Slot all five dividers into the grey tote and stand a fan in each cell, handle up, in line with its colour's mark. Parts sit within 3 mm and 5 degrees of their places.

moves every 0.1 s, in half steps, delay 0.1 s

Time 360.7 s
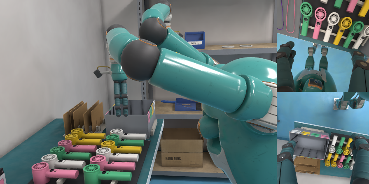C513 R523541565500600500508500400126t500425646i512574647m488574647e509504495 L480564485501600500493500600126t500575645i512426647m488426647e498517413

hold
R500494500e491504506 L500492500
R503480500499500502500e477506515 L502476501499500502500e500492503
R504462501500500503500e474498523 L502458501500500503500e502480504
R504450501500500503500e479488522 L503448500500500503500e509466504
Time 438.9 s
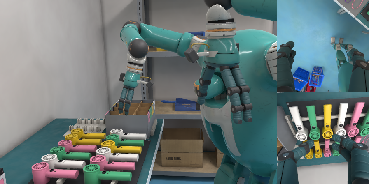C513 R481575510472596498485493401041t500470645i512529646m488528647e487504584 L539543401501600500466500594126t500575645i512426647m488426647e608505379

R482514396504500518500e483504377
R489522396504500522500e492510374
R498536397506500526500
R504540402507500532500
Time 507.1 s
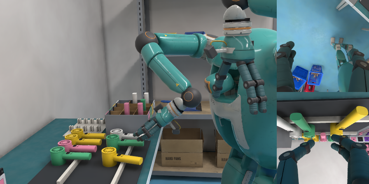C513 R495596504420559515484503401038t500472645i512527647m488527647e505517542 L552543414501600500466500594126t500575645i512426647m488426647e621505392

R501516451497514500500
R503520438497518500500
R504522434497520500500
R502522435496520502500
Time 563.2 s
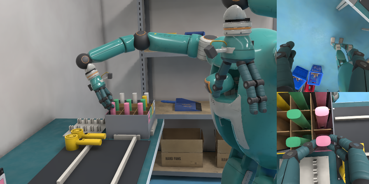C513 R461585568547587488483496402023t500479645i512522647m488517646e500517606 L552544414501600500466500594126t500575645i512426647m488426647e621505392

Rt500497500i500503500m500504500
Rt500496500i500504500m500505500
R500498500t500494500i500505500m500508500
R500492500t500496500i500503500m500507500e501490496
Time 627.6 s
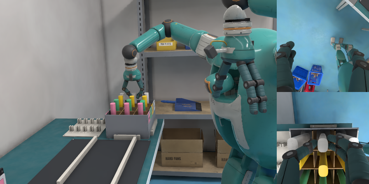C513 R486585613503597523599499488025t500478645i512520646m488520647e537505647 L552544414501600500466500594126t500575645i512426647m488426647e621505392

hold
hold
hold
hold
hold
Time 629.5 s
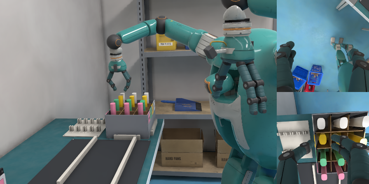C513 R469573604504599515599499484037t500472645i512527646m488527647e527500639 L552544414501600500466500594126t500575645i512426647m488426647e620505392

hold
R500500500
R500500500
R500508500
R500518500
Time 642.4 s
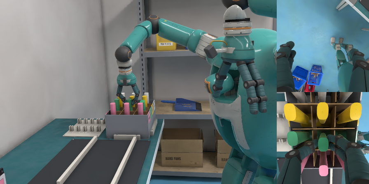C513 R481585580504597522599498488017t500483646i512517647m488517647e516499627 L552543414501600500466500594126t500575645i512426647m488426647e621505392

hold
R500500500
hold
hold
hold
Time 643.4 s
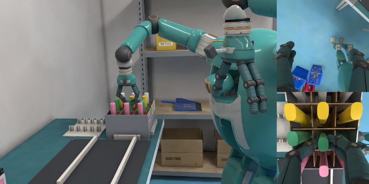C513 R481585580504597523599499488017t500483646i512517647m488517647e516499626 L552544414501600500466500594126t500575645i512426647m488426647e621505392

hold
Rt500505498i500497499m500496499
Rt500502500i500499500m500499500
Rt500499500i500501500m500501500
Rt500498500i500502500m500502500
Rt500497500i500504500m500503500
Rt500496500i500505500m500504500
Rt500490500i500509500m500509500
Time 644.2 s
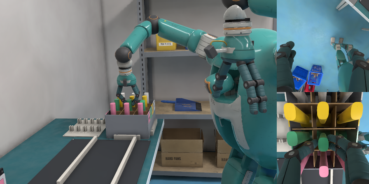C513 R481585580504597523599499488022t500480646i512520647m488520647e516499626 L552544414501600500466500594126t500575645i512426647m488426647e621505392

Rt500492499i500507500m500507499
hold
hold
hold
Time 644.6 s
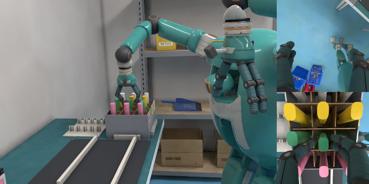C513 R481585580504597523599499488038t500472646i512527647m488527647e516499626 L552544414501600500466500594126t500575645i512426647m488426647e621505392

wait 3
R500494500
R500484500
R500470500
R497456500
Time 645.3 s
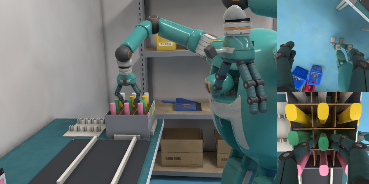C513 R481583580504597523599499488038t500472645i512527647m488527647e517498627 L552544414501600500466500594126t500575645i512426647m488426647e621505392

R476442510498500499500
R452440522496500499500
R436462530494500501500e503494500
R433490531493498503500e495498494
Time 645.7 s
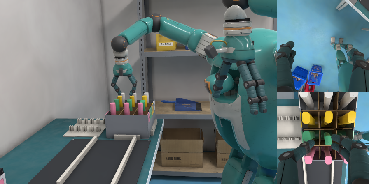C513 R474571583504598520599499488038t500472645i512528647m488527647e518496628 L552543414501600500466500594126t500575645i512426647m488426647e621505392

R456510520e494504495
R484524508499500502500
R497516500499500502500
hold
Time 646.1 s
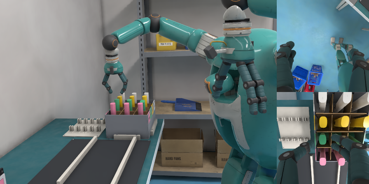C513 R466573587503598517599499489038t500472645i512528647m488527647e517497627 L552544414501600500466500594126t500575645i512426647m488426647e621505392

hold
hold
R501510498
R500520497
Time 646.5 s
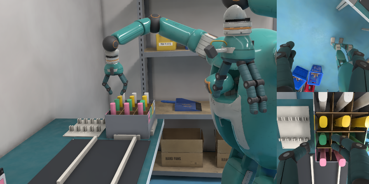C513 R466573587502598517599499489038t500472645i512528647m488527647e517497628 L552543414501600500466500594126t500575645i512426647m488426647e621505392

R500528497
R500530497
R500530497499500502500
R500530497
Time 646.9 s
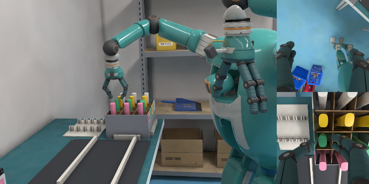C513 R466580586502599517599500489038t500472645i512528647m488527647e516499627 L552544414501600500466500594126t500575645i512426647m488426647e621505392

R501526498
R501520498
hold
R498502499
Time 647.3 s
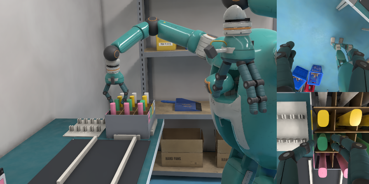C513 R466585586502599517599500489038t500472645i512528647m488527647e515501626 L552544414501600500466500594126t500575645i512426647m488426647e621505392

hold
R500500500
Rt500504500i500495500m500496500
R500502500t500512500i500487500m500488500
Rt500512500
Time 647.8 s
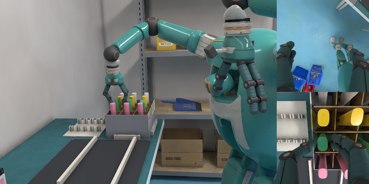C513 R466585585502599517599500489031t500475646i512524647m488524647e515501626 L552543414501600500466500594126t500575645i512426647m488426647e621505392

R500502500t500508500i500495499m500492500
Rt500503499i500497499m500498499
Rt500505497i500495497m500497498
Rt500507497i500493498m500495498
hold
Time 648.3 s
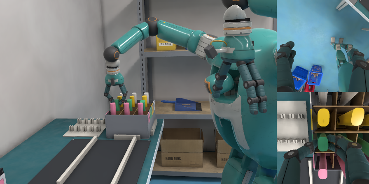C513 R466586586502599517599500489017t500482645i512517646m488517646e514501626 L552544414501600500466500594126t500575645i512426647m488426647e621505392

Rt500507498m500495499
R500498497503502500500
R499496494506502499500i500494498
R499496492506502499500t500508497i500493498m500495498
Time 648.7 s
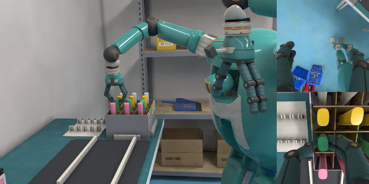C513 R466585585502598519599500488017t500483645i512517646m488517646e514501625 L552543414501600500466500594126t500575645i512426647m488426647e621505392

R499496492506504499500
R499496492507504500500
R499496492507502500500
R499496492506502499500
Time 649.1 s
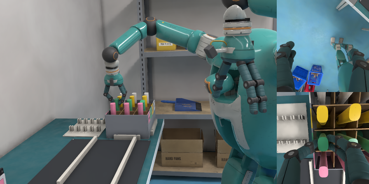C513 R466585583503597523599500486017t500483645i512517647m488517646e512500622 L552543414501600500466500594126t500575645i512426647m488426647e621505392

R499496492504502498500
R499496494503502500500
hold
hold
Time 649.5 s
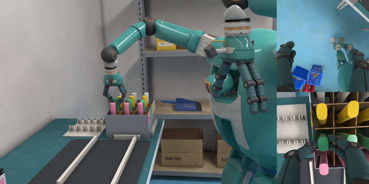C513 R466584582504597526599500484017t500483645i512517647m488517646e510500620 L552543414501600500466500594126t500575645i512426647m488426647e621505392

hold
R499504502498500499500t500506498i500494498m500495499
R498506503498502496500m500496499
R499504502t500505498i500495498
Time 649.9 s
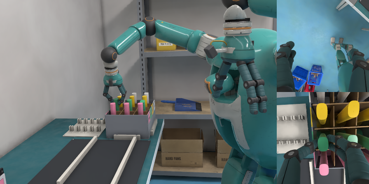C513 R465585583505597525599499484017t500483645i512517647m488517646e510501620 L552544414501600500466500594126t500575645i512426647m488426647e621505392

R500502500498500499500i500495499
Rt500505499m500497499
Rt500505499i500496499
hold
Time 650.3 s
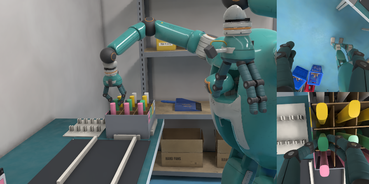C513 R465585582506597524599498484017t500482645i512517647m488517646e510501620 L552543414501600500466500594126t500575645i512426647m488426647e621505392

hold
R500498500502500501500t500504498
R500498500503500502500
hold
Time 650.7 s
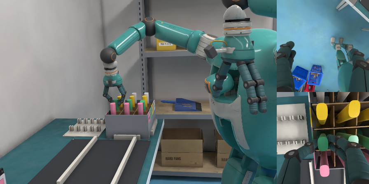C513 R465585583505597525599499484017t500482645i512517647m488517646e510501620 L552543414501600500466500594126t500575645i512426647m488426647e621505392

hold
hold
R500500497498500499500
R500498497497500498500
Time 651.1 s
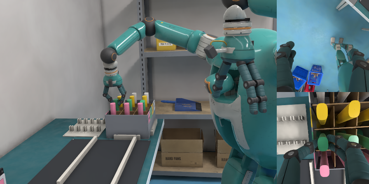C513 R465585582505597525599499484017t500482645i512517647m488517646e510501619 L552543414501600500466500594126t500575645i512426647m488426647e621505392

hold
R500500500
hold
hold
hold
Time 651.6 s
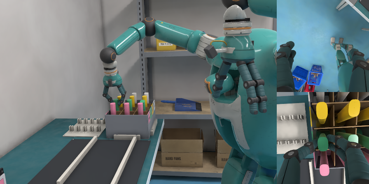C513 R465585582506597524599498484017t500482645i512517647m488517646e510501620 L552544414501600500466500594126t500575645i512426647m488426647e621505392

R500502500
hold
R500502500
R500502500
hold
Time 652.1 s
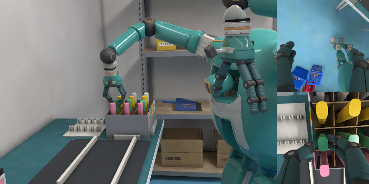C513 R465585582506597524599498484017t500482645i512517647m488517646e510501619 L552544414501600500466500594126t500575645i512426647m488426647e621505392

hold
Rt500503499i500497499m500498499
Rt500501500i500499500m500499500
Rt500499500i500501500m500501500
Rt500498500i500502500m500502500
R500502500t500497500i500504500m500504500
Rt500495500i500505500m500505500
Rt500492500i500509500m500508500
hold
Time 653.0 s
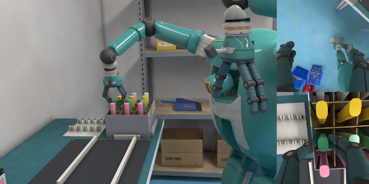C513 R465586582506597524599498484026t500478645i512521647m488521646e510501619 L552544414501600500466500594126t500575645i512426647m488426647e621505392

hold
hold
hold
hold
hold
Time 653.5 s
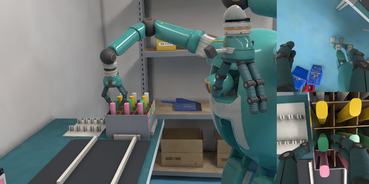C513 R465586582506597524599498484038t500472645i512528647m488527646e510501619 L552544414501600500466500594126t500575645i512426647m488426647e621505392

hold
R500492500e502490497
R500482500
R500466500
R506456499501500498500
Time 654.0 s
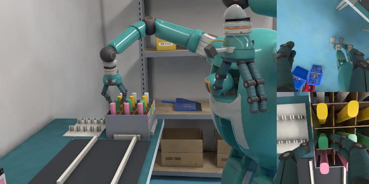C513 R465582582506597524599498484038t500472645i512528647m488527646e511499619 L552544414501600500466500594126t500575645i512426647m488426647e621505392

R523446489507500497500
R544444480514498498500
R567462472518496498500
R582482465522496496500e495474469
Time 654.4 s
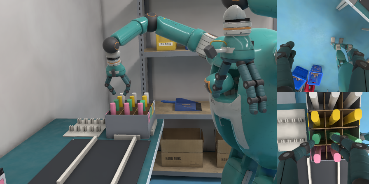C513 R475571579506594533599499485038t500472645i512528647m488527646e513494619 L552543414501600500466500594126t500575645i512426647m488426647e621505392

R589492463525498496500e490472459
R586494463525498496500
R571506470525496496500
R551516477524496495500
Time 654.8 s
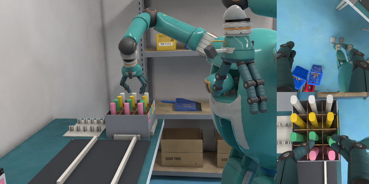C513 R491570572507587548599499487038t500472645i512528647m488527646e511490612 L552544414501600500466500594126t500575645i512426647m488426647e621505392

R528522488518498496500
R508520496511500498500
R500512500
hold
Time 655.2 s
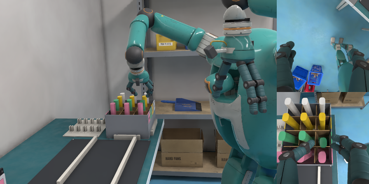C513 R497574570508580559599499488038t500472645i512528647m488527646e506491601 L552544414501600500466500594126t500575645i512426647m488426647e621505392

hold
hold
R500510500
R502520501
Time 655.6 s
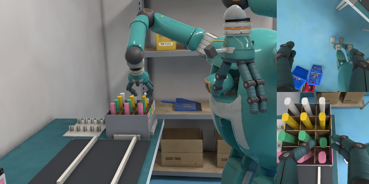C513 R497575570508581558599499488038t500472645i512528647m488527646e506492601 L552543414501600500466500594126t500575645i512426647m488426647e621505392

R502528501
R502532504502500501500
R502532504e493510490
R502530504
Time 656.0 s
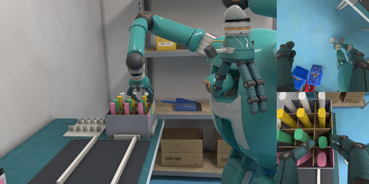C513 R497581571508580559599499488038t500472645i512528647m488527646e504494600 L552544414501600500466500594126t500575645i512426647m488426647e621505392

R500526503
R500520503
R500510503
hold
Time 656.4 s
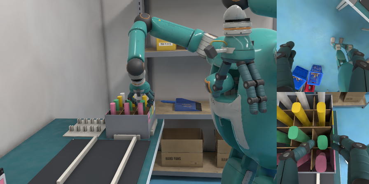C513 R497586572508580559599499488038t500472645i512528647m488527646e503497599 L552544414501600500466500594126t500575645i512426647m488426647e621505392

R500500500
hold
Rt500504500i500495499m500496500
R500502500t500511500i500487499m500489500
Rt500511500m500489500
Ri500492500m500492500
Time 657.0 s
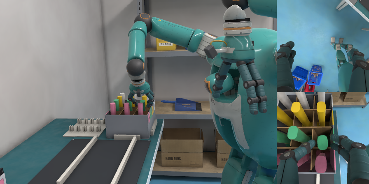C513 R497586572508580559599499488026t500478645i512521646m488521646e503497599 L552544414501600500466500594126t500575645i512426647m488426647e621505392

Rt500503499i500498499m500498499
Rt500505498i500497499m500497499
Rt500508497i500495498m500496498
Rt500507497
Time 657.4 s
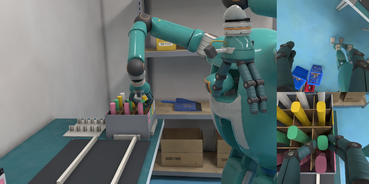C513 R497586572508580559599499488018t500482645i512518646m488518646e503497599 L552544414501600500466500594126t500575645i512426647m488426647e621505392

Rt500508497i500493498m500494498
R500498503497500500500
R500498507494502501500t500507498
R500496510492502501500
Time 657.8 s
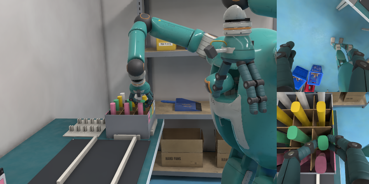C513 R497586572508581558599499488017t500483645i512517646m488517646e504497601 L552544414501600500466500594126t500575645i512426647m488426647e621505392

R502496511492502501500
R502496511492502501500
R500496510492502501500
R500494510492502501500
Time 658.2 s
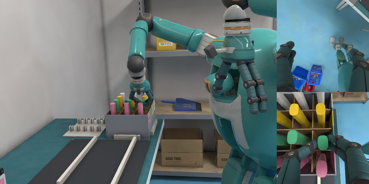C513 R497585575508585552599500486017t500482645i512517646m488517646e506496608 L552543414501600500466500594126t500575645i512426647m488426647e621505392

R501494513492502501500
R500496510493502500500
R501498508494502501500
hold
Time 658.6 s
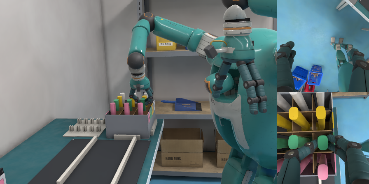C513 R497584577508588547599499485017t500482645i512517646m488517646e509496613 L552543414501600500466500594126t500575645i512426647m488426647e621505392

R499498502
hold
hold
R500502500498502489500
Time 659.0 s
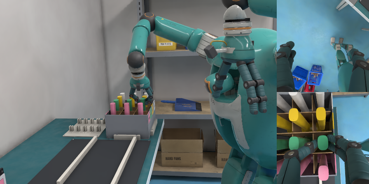C513 R497584577508588546599500485017t500482645i512517646m488517646e509495614 L552544414501600500466500594126t500575645i512426647m488426647e621505392

R499506502495504479500t500506498i500495498m500496499
R499506502496502485500t500505498
Rm500497499
hold
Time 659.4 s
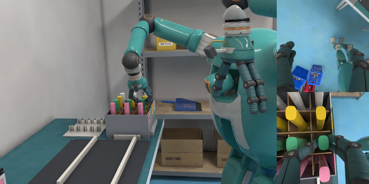C513 R497585577517588544598490483017t500483645i512518646m488517646e509497614 L552544414501600500466500594126t500575645i512426647m488426647e621505392

Rt500504499
R500502500i500495498
hold
R500500500t500504499m500497499
